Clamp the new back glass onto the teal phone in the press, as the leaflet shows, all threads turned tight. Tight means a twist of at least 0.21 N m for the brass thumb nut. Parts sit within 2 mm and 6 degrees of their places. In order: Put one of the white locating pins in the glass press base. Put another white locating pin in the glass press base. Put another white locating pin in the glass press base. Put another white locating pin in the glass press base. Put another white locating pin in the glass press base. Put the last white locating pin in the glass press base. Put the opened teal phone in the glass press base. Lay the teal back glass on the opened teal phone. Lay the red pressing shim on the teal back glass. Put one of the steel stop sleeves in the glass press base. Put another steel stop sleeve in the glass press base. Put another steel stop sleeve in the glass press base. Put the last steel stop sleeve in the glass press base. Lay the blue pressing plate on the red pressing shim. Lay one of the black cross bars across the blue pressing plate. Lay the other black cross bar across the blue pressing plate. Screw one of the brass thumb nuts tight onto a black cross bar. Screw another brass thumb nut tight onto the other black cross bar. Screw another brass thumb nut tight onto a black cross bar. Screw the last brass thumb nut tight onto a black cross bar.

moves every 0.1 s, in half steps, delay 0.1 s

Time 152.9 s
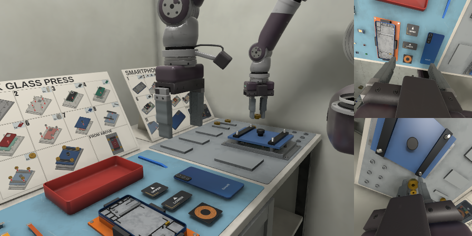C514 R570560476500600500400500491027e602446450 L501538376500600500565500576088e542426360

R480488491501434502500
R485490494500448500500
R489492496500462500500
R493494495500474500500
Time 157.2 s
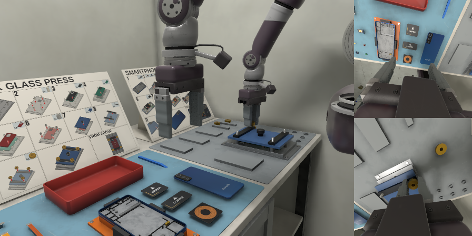C514 R565566474500600501588499547027e597451449 L501538376500600500565500576088e542426360

R503498497497612503500
R503498497497612503500
R503498497498610501500
R503498497500610503500
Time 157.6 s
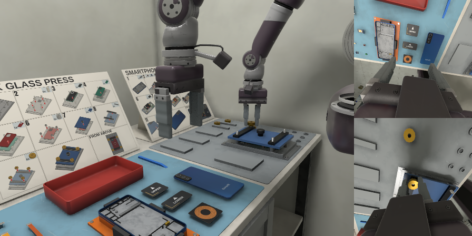C514 R565566474500600500594500466027e597451450 L501538376500600500565500576088e542426360

R503498497500612503500
R503498497498612501500
R503498497498610501500
R503498497498610501500
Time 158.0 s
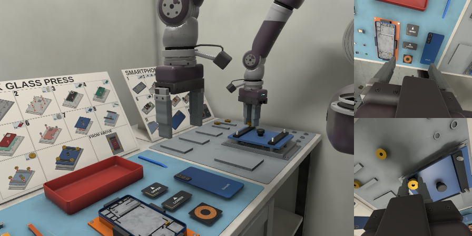C514 R565566474500600500538500408027e597451450 L501538376500600500565500576088e542426360

R502498499498612501500
R502498499498604501500
R502498499498566501500
hold
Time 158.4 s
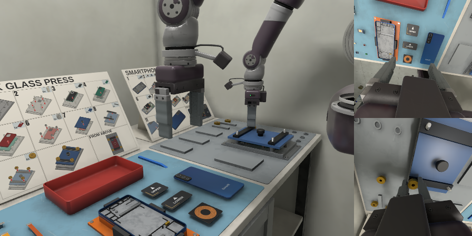C514 R565566474500600500464500407027e597451450 L501538376500600500565500576088e542426360

hold
hold
R502498499500500500510
R502498499500500500509
hold
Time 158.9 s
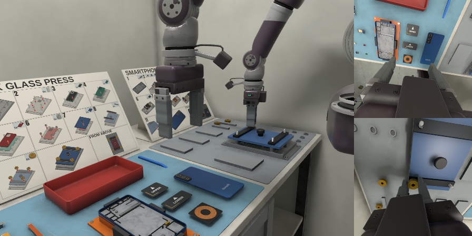C514 R565566474500600500460501409032e597451450 L501538376500600500565500576088e542426360

hold
R502500499498476501500
R502500499500436500500
R503498500501406502500
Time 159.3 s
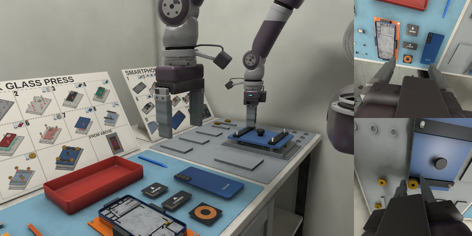C514 R565566473500600500466500406037e597451450 L501538376500600500565500576088e542426360

R503498500501396502500
R503498497502394499500
R502498499502394499500
R502498499500396500500
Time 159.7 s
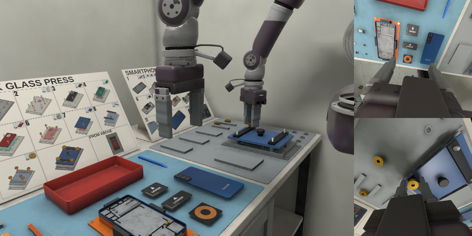C514 R565566473500600500538500407036e597451450 L501538376500600500565500576088e542426360

R503498500500396500500
R503498500502394499500
R502498499502394499500
R502500499500396500500
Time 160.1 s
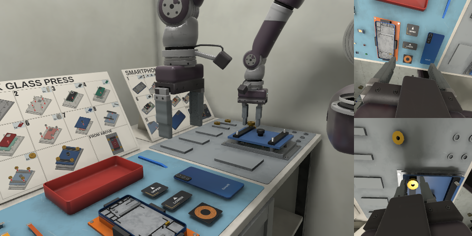C514 R565566474500600500592500462036e597451450 L501538376500600500565500576088e542426360

R502500499500396500500
R503498500503394500500
R503498500503394500500
R502498499502396499500
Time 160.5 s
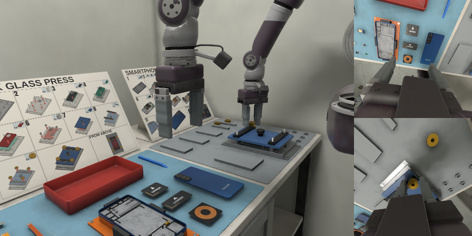C514 R565566473500600500592500538036e597451450 L501538376500600500565500576088e542426360

R502498499502396499500
R502498499500396500500
R502498499500396500500
R503498500502394499500e503506497 Le498500501
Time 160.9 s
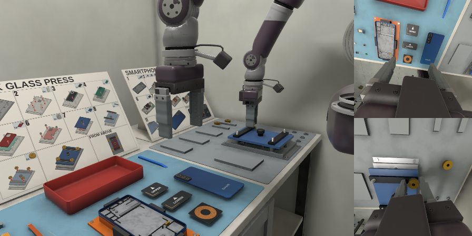C514 R565566473499600500539500592036e597450450 L501538376500600500565500576088e542426360

R503498500502394499500
R502498499502396499500
R502500499502396499500
R502500499501396502500
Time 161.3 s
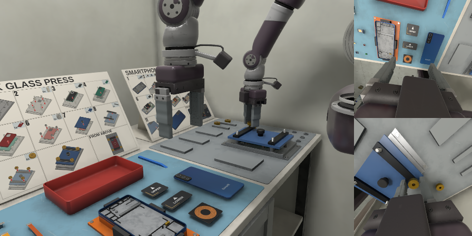C514 R565566473500600500462500592036e597451450 L501538376500600500565500576088e542426360

R503498500501396502500
R503498500502396499500
R502498499502394499500
R502498499500418500500
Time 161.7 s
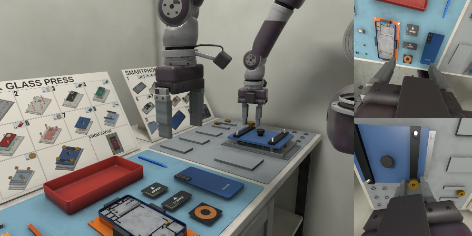C514 R565566473500600500408500539036e597451450 L501538376500600500565500576088e542426360

R502498499501460502500
hold
R503500500500500500500
hold
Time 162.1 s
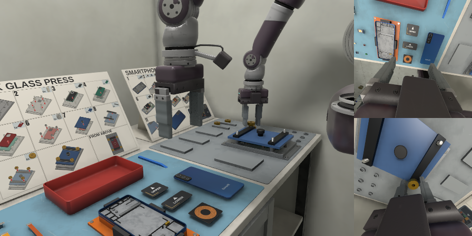C514 R565566473499600500400499502036e597451450 L501538376500600500565500576088e542426360

hold
R502498499500500500480
hold
hold
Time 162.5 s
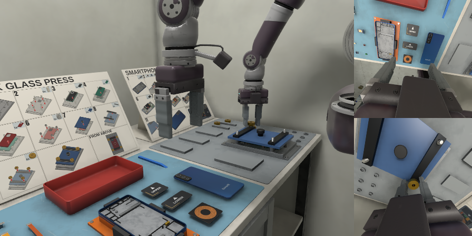C514 R565566473500600500400500502025e597451450 L501538376500600500565500576088e542426360

hold
R502498499500524500500
R502498499500566500500
R502498499498594501500
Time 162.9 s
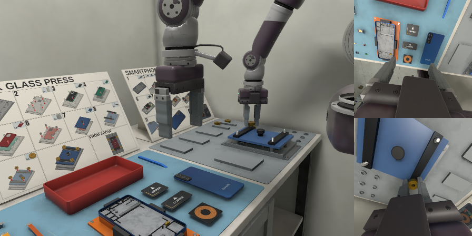C514 R565566473500600500401500516025e597451450 L501538376500600500565500576088e542426360

R504498499498604501500
R504498499498606501500
R504498499498606501500
R503498497498606501500
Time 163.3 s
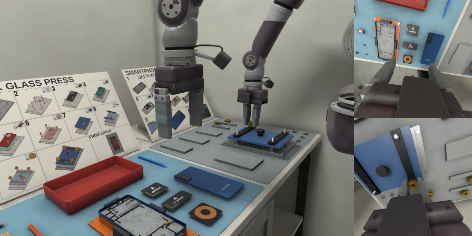C514 R565566474500600500440500580025e597451450 L500538376500600500565500576088e542426360

R503498497498604501500
R503498497498604501500
R503498497498606501500
R503498497498606501500
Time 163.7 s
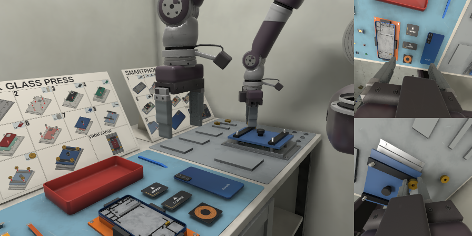C514 R565567474500600501514499599025e597451450 L501538376500600500565500576088e542426360

R503498497498604501500
R503498497498604504500
R503498497498606504500
R503498497498606501500
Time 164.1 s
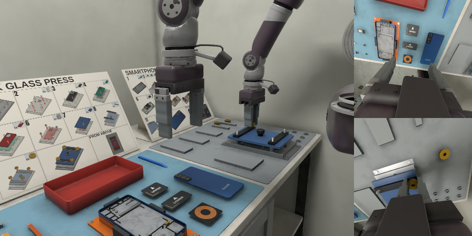C514 R565567474500600501580500560025e597451450 L501538376500600500565500576088e542426360

R503498497498604501500
R503498497497604503500
R503498497497606503500
R503498497497606503500
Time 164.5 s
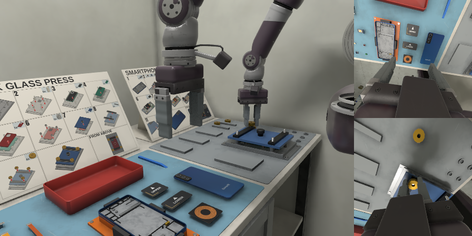C514 R565567474500600500599500486025e597451450 L501538376500600500565500576088e542426360

R503498497498604501500
R503498497498604501500
R503498497500606503500
R503498497500606503500e505504496 Le500500503
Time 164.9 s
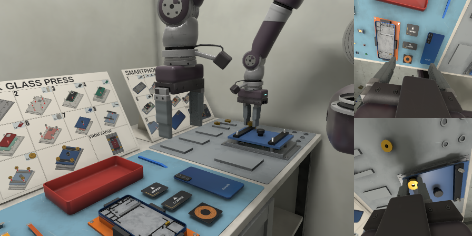C514 R565567474500600500560500420025e597451450 L501538376500600500565500576088e542426360

R503498497498606501500
R503498497498606501500
R502498499498604501500
R502498499498580501500
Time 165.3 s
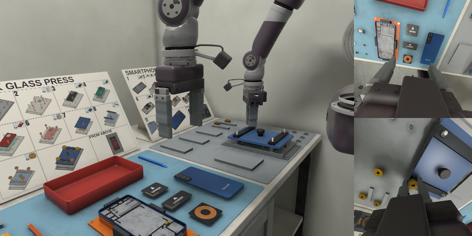C514 R565567474500600500486500401025e597451450 L501538376500600500565500576088e542426360

R502498499498540501500
hold
hold
R502498499500500503511
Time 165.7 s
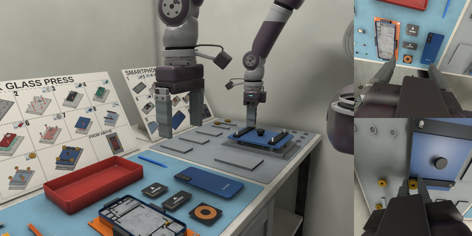C514 R565567474500600500460500408025e597451450 L501538376500600500565500576088e542426360

hold
hold
hold
R502498499499492498500
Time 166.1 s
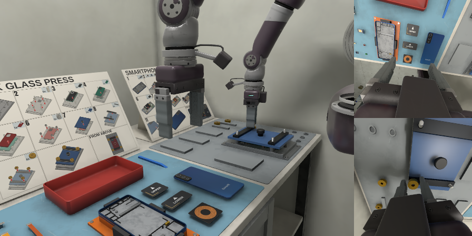C514 R565567473499600500460500409036e597451450 L501538376500600500565500576088e542426360

R502498499502456499500
R502498499502418499500
R502498499500400500500
R503498500500396500500
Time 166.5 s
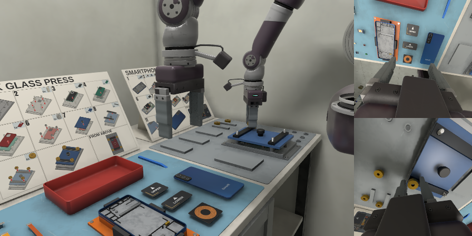C514 R565567473500600500499500400036e597451450 L501538376500600500565500576088e542426360

R503498500500394500500
R502498499500394500500
R502500499501394502500
R503500500503396500500
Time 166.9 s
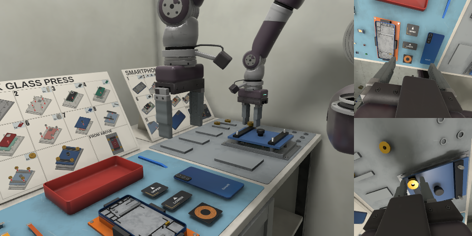C514 R565566473500600500571500429036e597451450 L501538376500600500565500576088e542426360

R503498500502396499500
R502498499502396499500
R502498499500394500500
R503498497500394500500
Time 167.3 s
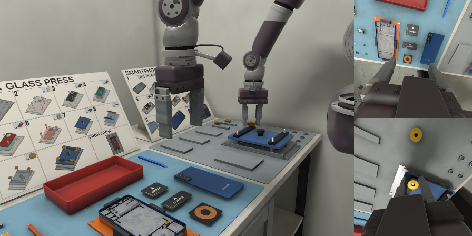C514 R565567473500600500600500500036e597451450 L501538376500600500565500576088e542426360

R503498500502396499500
R503500500502396499500
R502500499502396499500
R502498499502394499500
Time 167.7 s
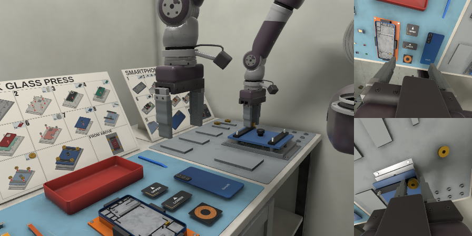C514 R565567473500600500571500570036e597451450 L501538376500600500565500576088e542426360

R502498499500394500500
R502498499500396500500
R503498500502396499500
R503498500503394500500
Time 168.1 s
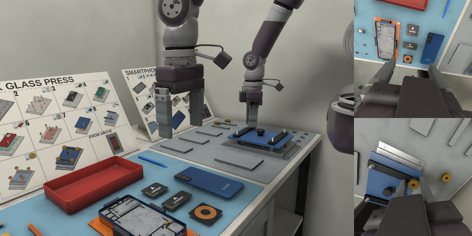C514 R565567473500600500501500600036e597451450 L501538376500600500565500576088e542426360

R502498499501394502500
R502498499502396499500
R503498500502396499500
R502498499500396500500
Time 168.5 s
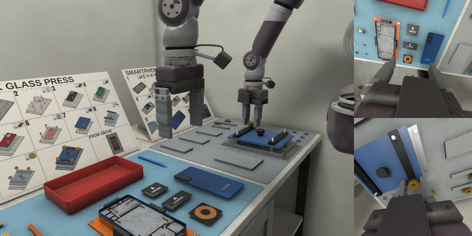C514 R565567473500600500429500571036e597451450 L501538376500600500565500576088e542426360

R502498499500396500500
R503500500503394500500
R503500500503394500500
R502498499500402500500
